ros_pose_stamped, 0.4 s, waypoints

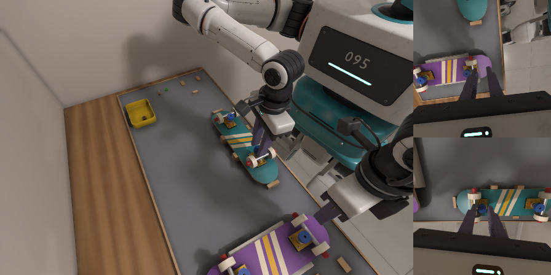R 310 -58 96, 0 0 -100, -29 -96 0, 29. L 343 172 143, 0 -1 -100, -99 15 0, 23. Base. Camera 621 144 588, -33 -51 -79, -82 57 -2
right_pose: {position: {x: 0.3097, y: -0.0577, z: 0.0955}, orientation: {x: -0.989, y: 0.145, z: 0.000, w: 0.001}}
right_gripper: {position: 0.0294}
left_pose: {position: {x: 0.3433, y: 0.1719, z: 0.1430}, orientation: {x: 0.650, y: -0.760, z: 0.003, w: 0.002}}
left_gripper: {position: 0.0233}
base: {forward: 0.0000, left: 0.0000, turn_left: 0.000}

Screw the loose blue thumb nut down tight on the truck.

right_pose: {position: {x: 0.3097, y: -0.0577, z: 0.0915}, orientation: {x: -0.979, y: -0.205, z: -0.003, w: -0.002}}
right_gripper: {position: 0.0004}
base: {forward: -0.0002, left: 0.0000, turn_left: 0.000}
